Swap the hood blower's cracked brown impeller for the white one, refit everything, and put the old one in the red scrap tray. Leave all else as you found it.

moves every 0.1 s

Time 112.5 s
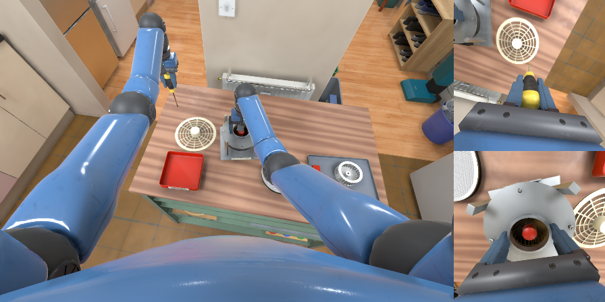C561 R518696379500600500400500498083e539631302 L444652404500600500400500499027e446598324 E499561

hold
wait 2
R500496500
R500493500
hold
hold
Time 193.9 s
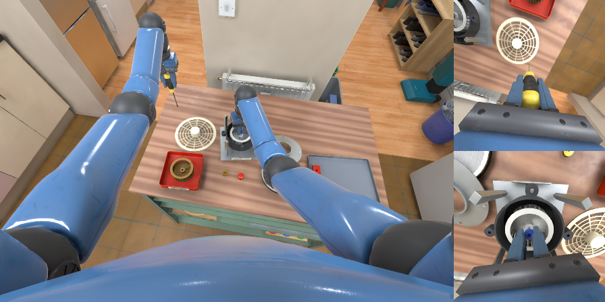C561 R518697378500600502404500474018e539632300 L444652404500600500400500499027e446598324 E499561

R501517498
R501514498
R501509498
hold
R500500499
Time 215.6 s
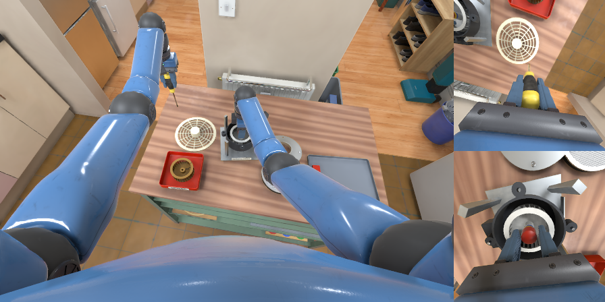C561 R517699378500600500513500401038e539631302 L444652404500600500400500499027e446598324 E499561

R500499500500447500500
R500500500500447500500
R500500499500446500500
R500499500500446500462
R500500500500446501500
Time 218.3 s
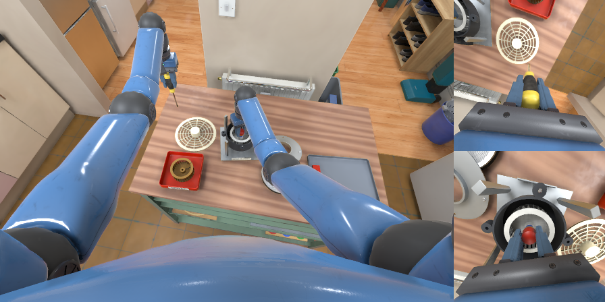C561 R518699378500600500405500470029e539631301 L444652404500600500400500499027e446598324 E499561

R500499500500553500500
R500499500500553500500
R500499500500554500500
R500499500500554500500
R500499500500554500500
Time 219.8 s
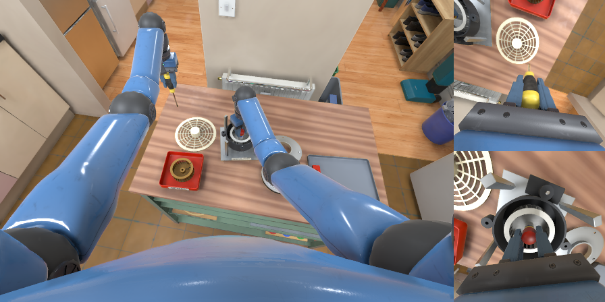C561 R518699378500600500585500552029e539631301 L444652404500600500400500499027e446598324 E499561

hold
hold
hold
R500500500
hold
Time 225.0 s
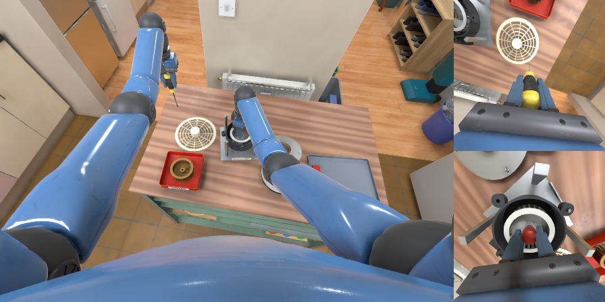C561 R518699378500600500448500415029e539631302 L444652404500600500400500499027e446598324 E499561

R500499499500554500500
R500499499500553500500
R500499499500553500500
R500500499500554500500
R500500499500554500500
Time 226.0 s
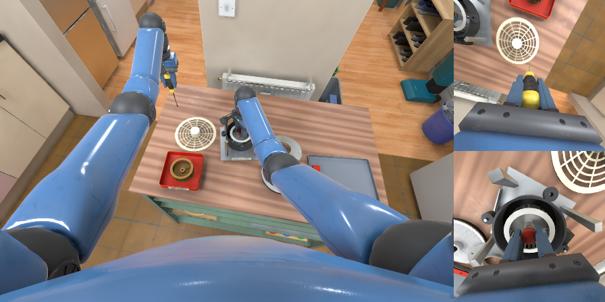C561 R518699378500600500439500580029e539631301 L444652404500600500400500499027e446598324 E499561

R500499499500553500500
R500500499500553500500
R500500499500553500500
R500500500500554500500
R500500500500554500500
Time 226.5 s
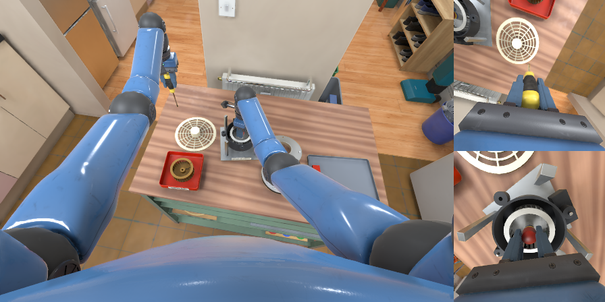C561 R518699378500600500536500593029e539631302 L444652404500600500400500499027e446598324 E499561

R500500500500554500500
R500499500500550500510
R500499500500532500500
R500499500500513500500
R500499500500504500500
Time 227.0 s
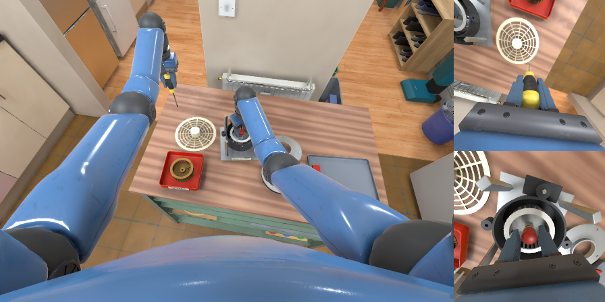C561 R518699378500600500588500547039e539631301 L444652404500600500400500499027e446598324 E499561

R500500499
hold
hold
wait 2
R500499500500477500500
R500499500500454500500
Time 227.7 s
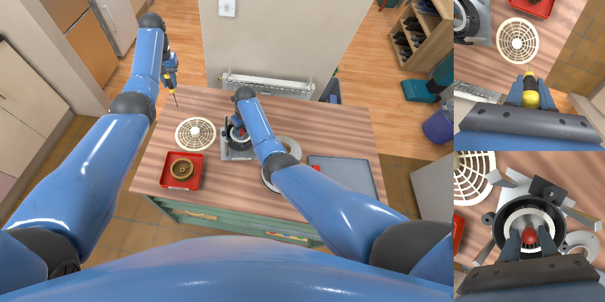C561 R518699378500600500575500566039e539631301 L444652404500600500400500499027e446598324 E499561

R500500500500447500500
R500500499500447500500
R500499499500446500500
R500499500500446500500
R500500500500446500500
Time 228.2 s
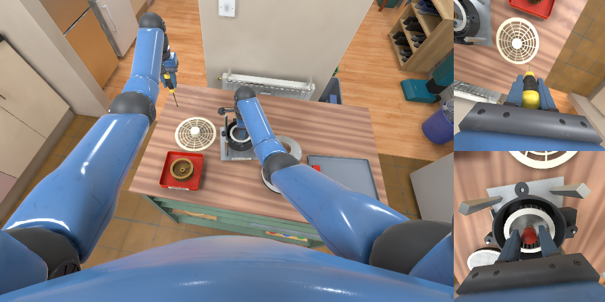C561 R518699378500600500482500598039e539631302 L444652404500600500400500499027e446598324 E499561

R500500500500446500500
R500500499500447500500
R500499499500447500500
R500499499500446500500
R500499500500446500500
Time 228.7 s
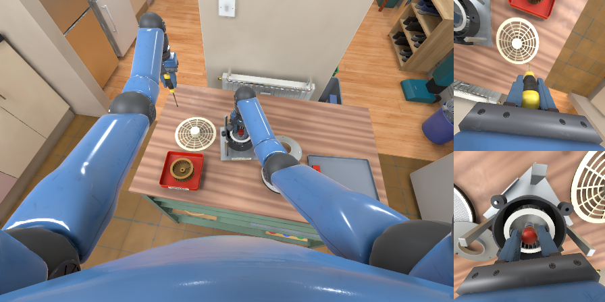C561 R518699378500600500406500535039e539631301 L444652404500600500400500499027e446598324 E499561

R500500500500446500500
R500500500500446500500
R500500500500446500500
R500499500500447500500
R500499499500447500500
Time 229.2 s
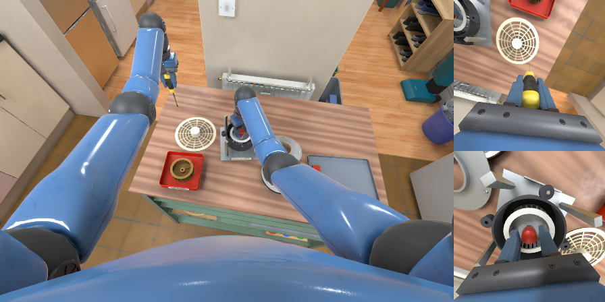C561 R518699378500600500421500438039e539631302 L444652404500600500400500499027e446598324 E499561

R500499499500446500500
R500500499500446500500
R500500500500446500500
R500500500500446500500
R500499500500446500500
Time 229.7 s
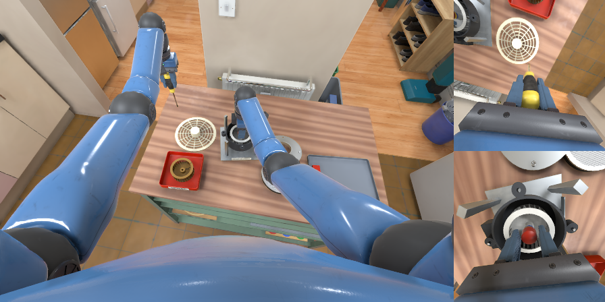C561 R517699378500600500512500401039e539631302 L444652404500600500400500499027e446598324 E499561

R500499500500447500500
R500499500501447500500
R500500499501446500500
R500500499500446500461
R500499500500446500500
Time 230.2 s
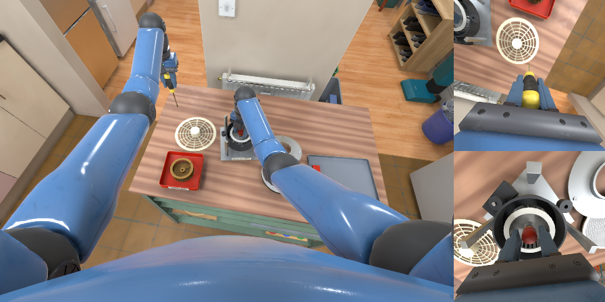C561 R517699378500600500591500459039e539631302 L444652404500600500400500499027e446598324 E499561

R500499500500450500500
R500500499500469500500
hold
hold
hold
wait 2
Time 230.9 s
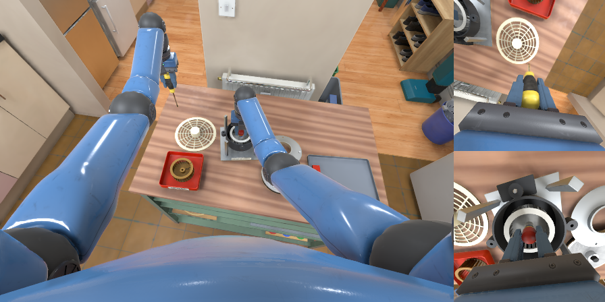C561 R517699378500600500600500496029e539631301 L444652404500600500400500499027e446598324 E499561

R500500500500523500500
R500500500500546500500
R500500500500554500500
R500500500500554500500
R500500500500554500500
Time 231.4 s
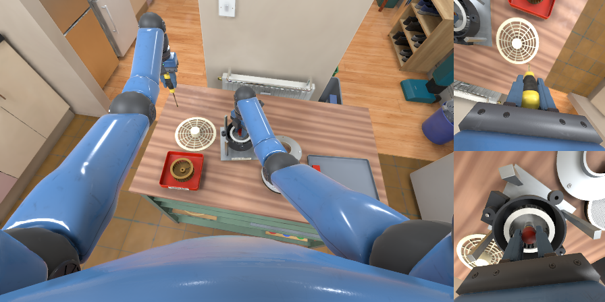C561 R518699378500600500562500421029e539631302 L444652404500600500400500499027e446598324 E499561

R500500500500555500500
R500500500500555500500
R500500499500554500500
R500500499500554500500
R500500499500555500500
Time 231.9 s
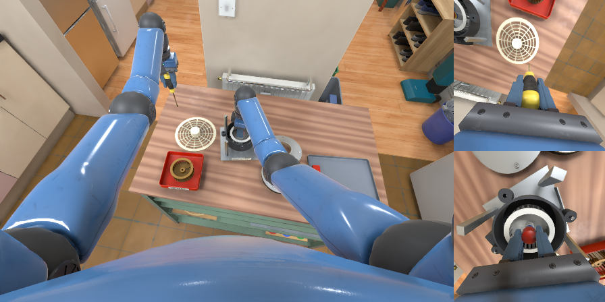C561 R518699378500600500464500407029e539631301 L444652404500600500400500499027e446598324 E499561

R500500499500555500500
R500500499500554500500
R500500499500554500500
R500500499500555500500
R500500499500555500500
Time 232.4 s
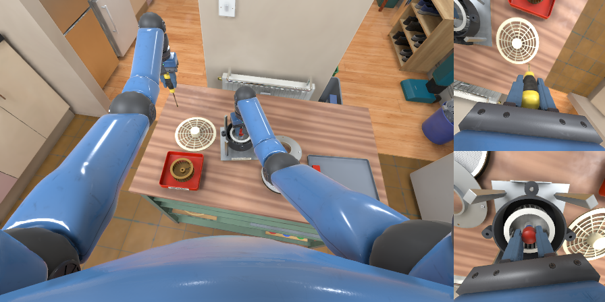C561 R518699378500600500403500474029e539631301 L444652404500600500400500499027e446598324 E499561

R500500499500554500500
R500500499500554500500
R500500499500555500500
R500500499500555500500
R500500499500555500500
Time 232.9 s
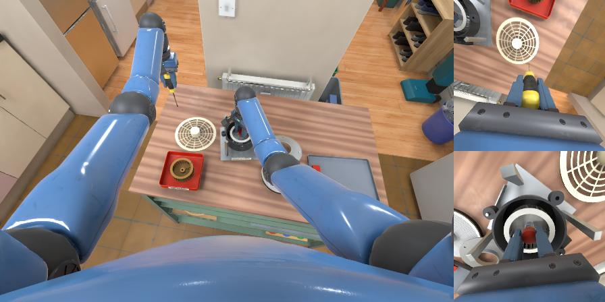C561 R518699378500600500429500571029e539631301 L444652404500600500400500499027e446598324 E499561

R500500499500554500500
R500500499500554500500
R500500499500555500500
R500500499500551500500
R500500499500531500500
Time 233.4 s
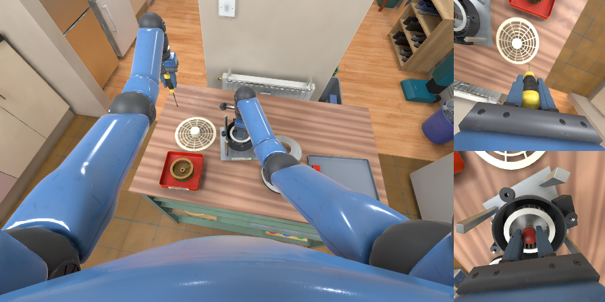C561 R518699378500600500528500596029e539631301 L444652404500600500400500499027e446598324 E499561

R500500499500511500500
hold
hold
R500500500500519500500
R500500500500535500500
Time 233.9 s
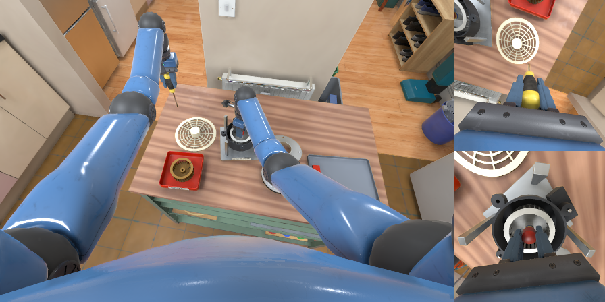C561 R518699378500600500543500590029e539631301 L444652404500600500400500499027e446598324 E499561

R500500500500526500500
hold
hold
hold
R500500499500519500500
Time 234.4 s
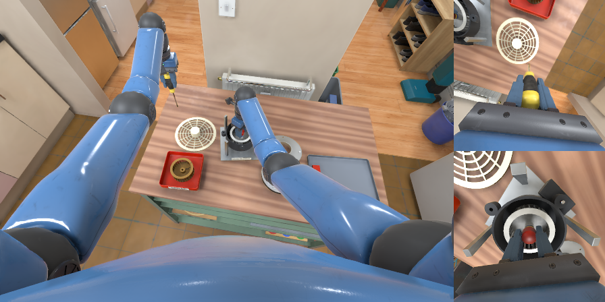C561 R518699378500600500566500575029e539631302 L444652404500600500400500499027e446598324 E499561

R500500499500536500500
R500500500500526500500
hold
hold
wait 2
R500500500500500500510
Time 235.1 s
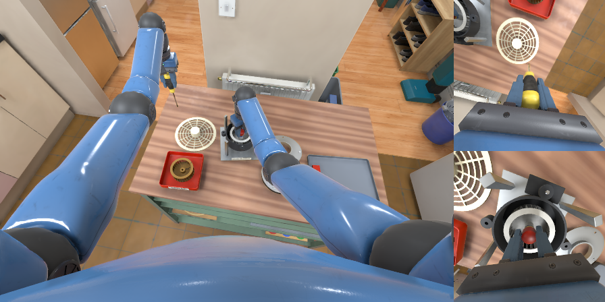C561 R518699378500600500585500552029e539631302 L444652404500600500400500499027e446598324 E499561

R500500500500502500500
R500500500500503500500
hold
hold
hold
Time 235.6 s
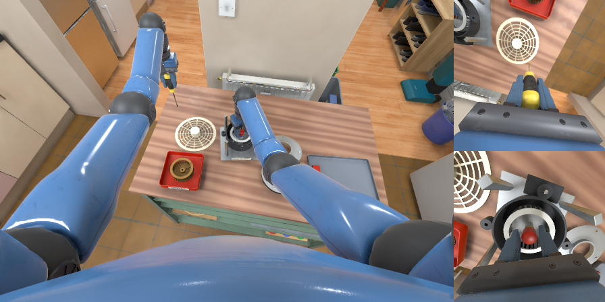C561 R518699378500600500587500550039e539631302 L444652404500600500400500499027e446598324 E499561

hold
hold
R500499499500480500500
R500500499500459500500
R500500499500452500500
R500500500500451500500
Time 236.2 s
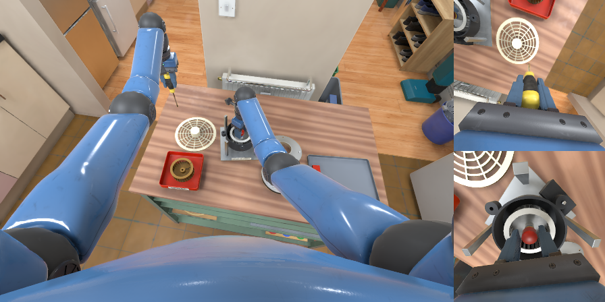C561 R518699378500600500553500585039e539631301 L444652404500600500400500499027e446598324 E499561

R500499500500451500500
R500499500500451500500
R500500499500451500500
R500500499500451500500
R500500500500451500500
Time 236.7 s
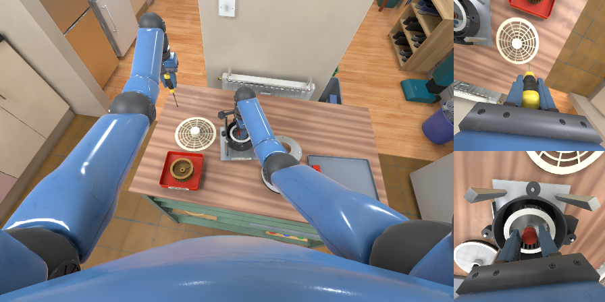C561 R518699378500600500472500596039e539631301 L444652404500600500400500499027e446598324 E499561

R500499500500451500500
R500499500500452500500
R500500499500452500461
R500500499500451500500
R500499500500454500500
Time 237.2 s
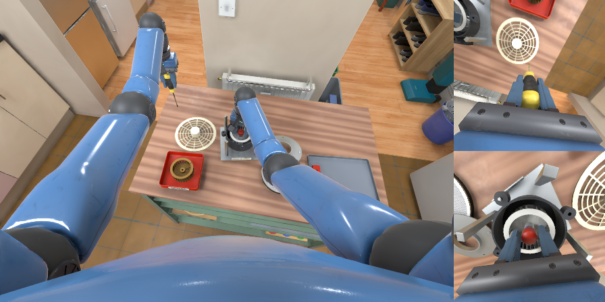C561 R517699378500600500403500526038e539631301 L444652404500600500400500499027e446598324 E499561

R500499500500472500500
R500499500500491500500
hold
hold
hold
hold
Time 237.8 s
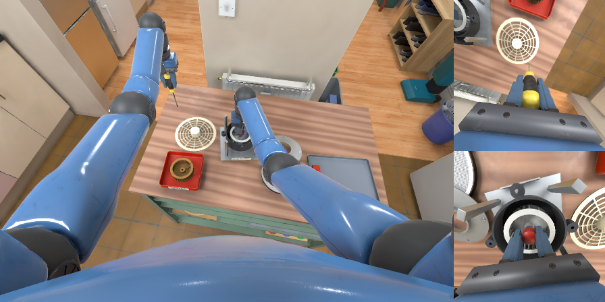C561 R518699378500600500400500501028e539631301 L444652404500600500400500499027e446598324 E499561

R500499500500517500500
R500499500500533500500
R500499500500538500500
R500499500500539500500
R500499500500539500500
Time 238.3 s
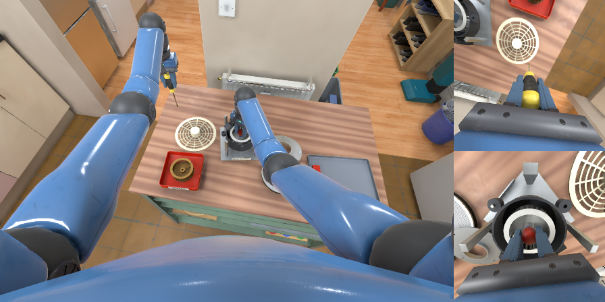C561 R518699378500600500419500559028e539631301 L444652404500600500400500499027e446598324 E499561

R500499500499536500500
R500499500499523500500
hold
hold
hold
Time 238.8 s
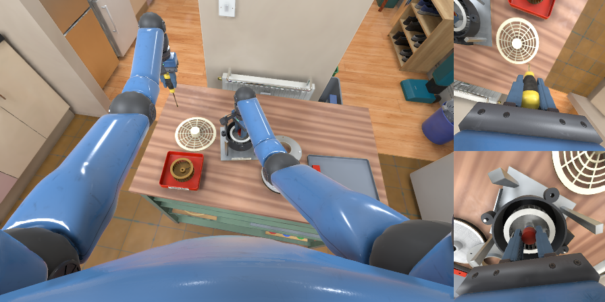C561 R517699378500600500438500579028e539631302 L444652404500600500400500499027e446598324 E499561

R500499500500522500500
R500500500500544500500
R500499500499552500500
R500499500499549500500
R500499499500530500500
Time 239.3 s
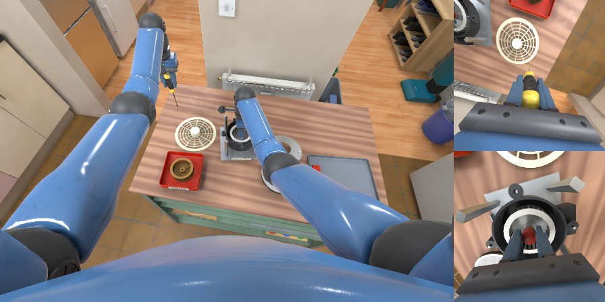C561 R517699378500600500509500600028e539631302 L444652404500600500400500499027e446598324 E499561

R500499499500511500500
hold
hold
R501499500499524500500
R501500500500546500500
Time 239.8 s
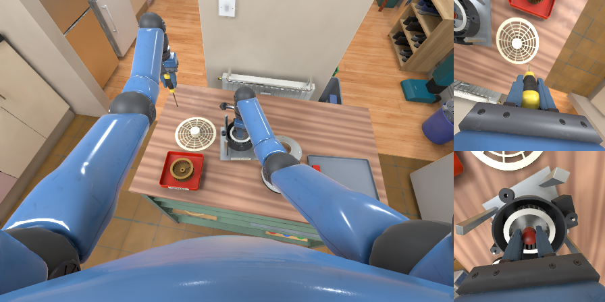C561 R518699378500600500535500594028e539631302 L444652404500600500400500499027e446598324 E499561

R500500499500553500500
R500500499500549500500
R500500499500530500500
R500500499500511500500
hold
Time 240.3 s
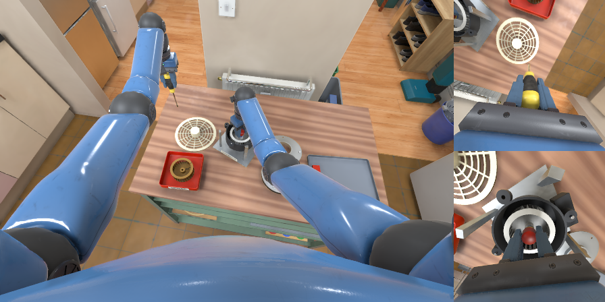C561 R517699378500600500580500560028e539631302 L444652404500600500400500499027e446598324 E499561

hold
R500500500500501500513
hold
hold
hold
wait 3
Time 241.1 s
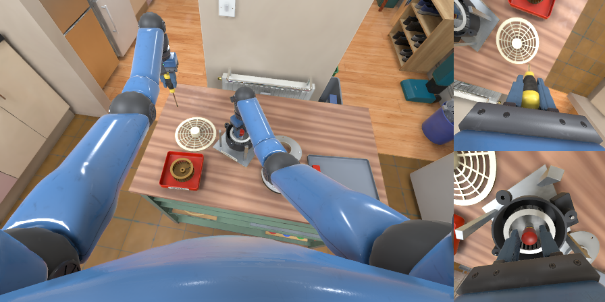C561 R517699378500600500580500559041e539631302 L444652404500600500400500499027e446598324 E499561

hold
R500487499
R501476499500498500500
R502476499499491500500
R505481498499485500540
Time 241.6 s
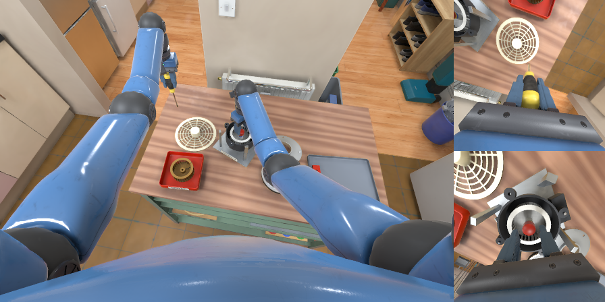C561 R518691378500600500575500567041e539631301 L444652404500600500400500499027e446598324 E499561

R508483498499483500540
R511486497499482500540
R513488497499482500540
R514489497498482500539
R515490497498482501500
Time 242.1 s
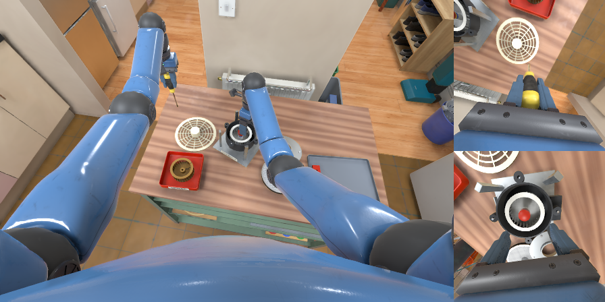C561 R525684377500600498547502588081e542632300 L444652404500600500400500499027e446598324 E499561

R516492496499482501500
R517494496499482500500
R517494496499483500500
R518495496499483501500
R518497496499482501500
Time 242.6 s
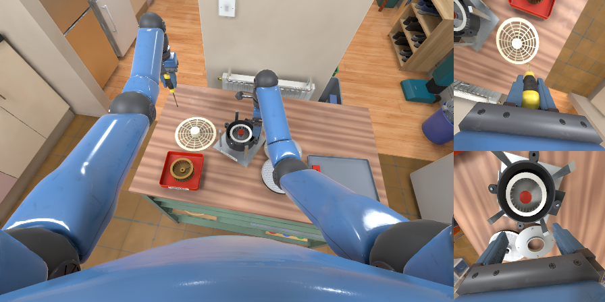C561 R534681375500600496515504599092e546634299 L444652404500600500400500499027e446598324 E499561

R518498495499482500500
R517499496499482501500
R517500496498482501500
R518501496499483501500
R518502496499483501500
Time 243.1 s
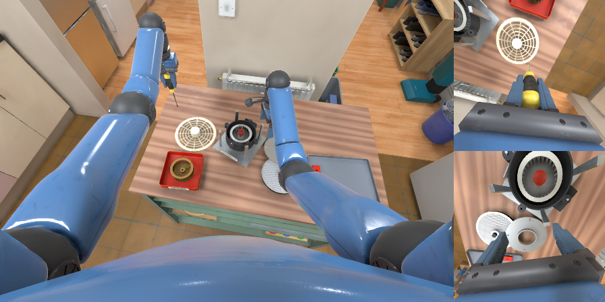C561 R544681373500600494481506598092e550636298 L444652404500600500400500499027e446598324 E499561

R518503496499482501500
R517504496499482501500
R517505496499482501500
R516506496499482502500
R516507496499483502500
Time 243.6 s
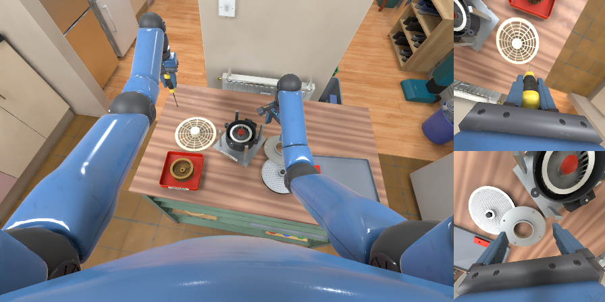C561 R554684371499600492448507585092e554637296 L444652404500600500400500499027e446598324 E499561

R515508496499483502500
R515509496499482502500
R514510496499482502500
R513511497499482502500
R513512497500482502500
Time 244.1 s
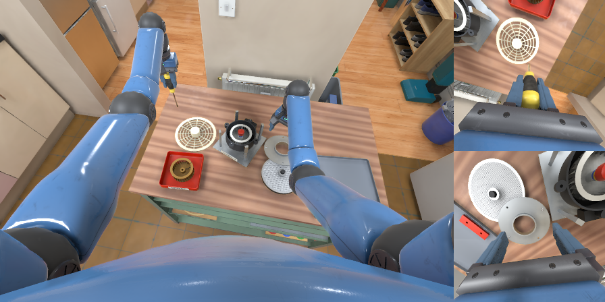C561 R561689369499599489424506565092e558638295 L444652404500600500400500499027e446598324 E499561

R512513497500483502500
R511514497499483502500
R510514498499482502500
R509515498500482502500
R508515498500483502500
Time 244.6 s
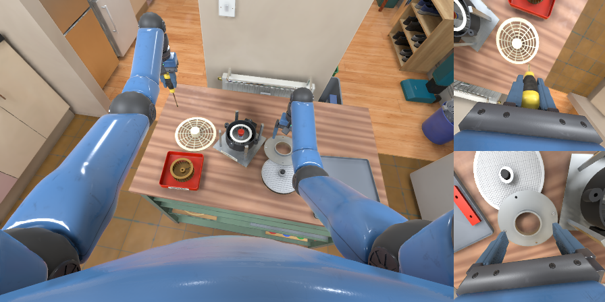C561 R567698368498599488406502533092e560638295 L444652404500600500400500499027e446598324 E499561

R507514498499484502500
R505512499500486502500
R502507499500492502500
hold
hold
hold
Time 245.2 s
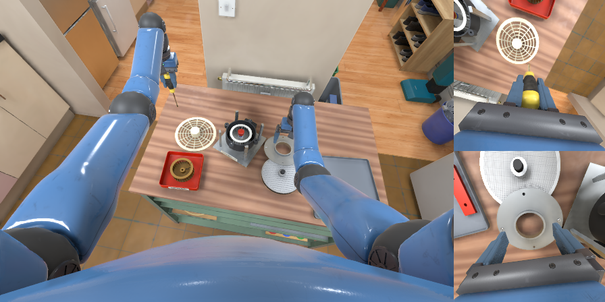C561 R569702367497599487401500517092e561637296 L444652404500600500400500499027e446598324 E499561

R500512499
R500523499
R500526499
R500523500
R500520501
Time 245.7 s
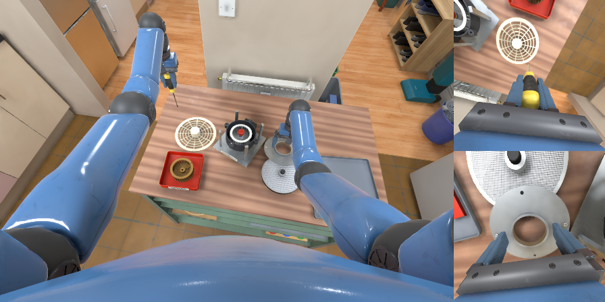C561 R569713367497599486401500517092e562636298 L444652404500600500400500499027e446598324 E499561

R500515500
R500508499
hold
hold
R500499500500501500460
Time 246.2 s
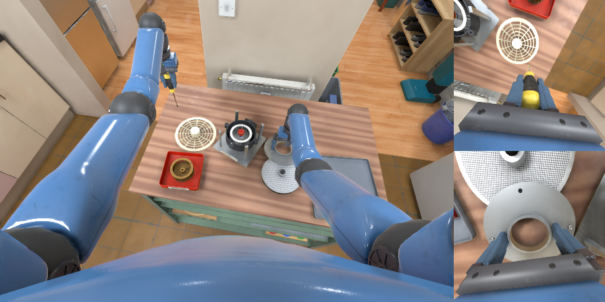C561 R569717367497599487401500517092e562635299 L444652404500600500400500499027e446598324 E499561

R500500500500501500460
R500500500500500500460
hold
R500499500500500500460
R500499500500500500490
R500499500500500500490
R500499500500500500490
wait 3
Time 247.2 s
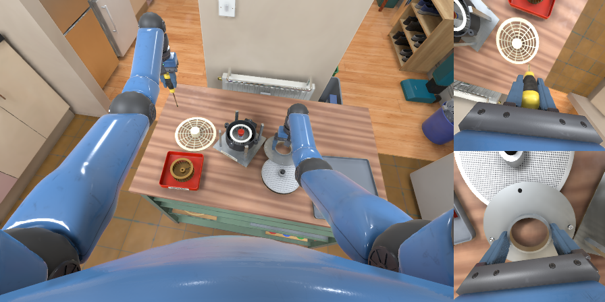C561 R569717367497599487402500518083e562634299 L444652404500600500400500499027e446598324 E499561

hold
R500483499500500499500
R500467500500501499500
R499454500501503499500
R497447500501505499500
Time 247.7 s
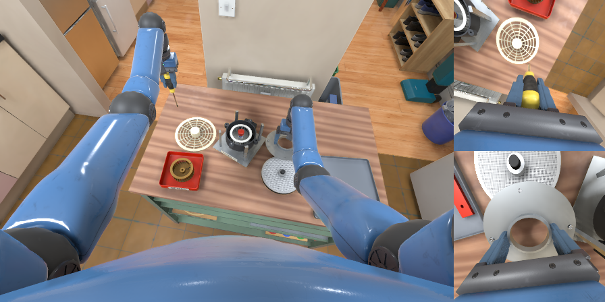C561 R569705367498599488402501520083e561637295 L444652404500600500400500499027e446598324 E499561

R495445500501505499500
R494446501502505499500
R493450503505505499500
R492453504509505498500
R490456505514504499500
